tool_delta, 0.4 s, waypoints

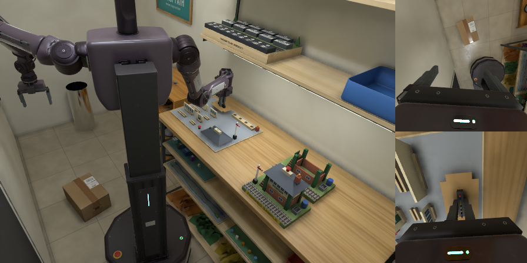R 202 891 1525, -1 100 0, 84 0 55, 13. L -795 768 1238, 0 100 0, 95 0 31, 110. Base. Camera 941, 3 59 81, 100 -5 0

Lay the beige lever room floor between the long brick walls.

R362494463500500500487 L499500500500500500500
